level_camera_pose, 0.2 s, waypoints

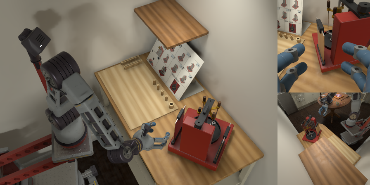R 35 1114 699, 61 47 64, 73 -1 -68, 60, tips 18 -38 147, 18 38 146, -18 38 146, -18 -38 147. Base. Camera 1421, -4 77 64, 100 5 0
R509779425561547564573499432060t500500500i500500500m500500500r500500500 B500500500

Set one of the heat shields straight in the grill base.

done
